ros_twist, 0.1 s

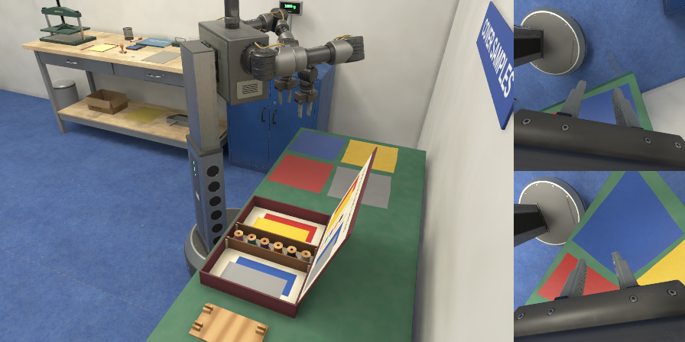R 390 -86 982, 0 0 -100, 100 3 0, 41. L 386 103 982, 0 0 -100, 100 3 0, 43. Base. Camera -567 -1472 1752, 37 74 -56, 90 -44 0

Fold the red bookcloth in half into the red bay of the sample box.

right_twist: {linear: {x: 0.000, y: 0.000, z: 0.000}, angular: {x: 0.00, y: 0.00, z: 0.00}}
right_gripper: {position: 0.041}
left_twist: {linear: {x: 0.000, y: 0.000, z: 0.000}, angular: {x: 0.00, y: 0.00, z: 0.00}}
left_gripper: {position: 0.043}
cmd_vel: {linear: {x: 0.000, y: 0.000}, angular: {z: -0.66}}
